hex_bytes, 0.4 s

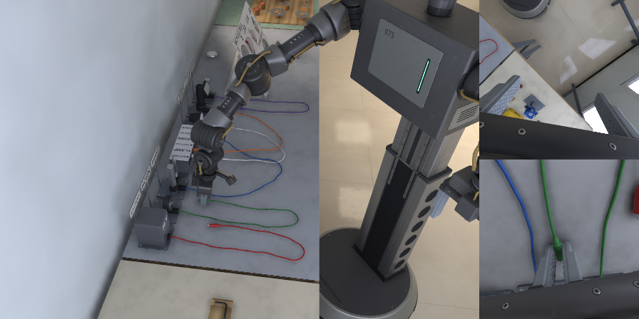R -123 1091 948, -14 99 1, -5 0 -100, 11. L 405 625 460, 0 100 0, 48 0 -87, 110. Camera 1956, 0 69 72, 100 0 0

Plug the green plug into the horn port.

78766554780A805828FED800800800800800800000
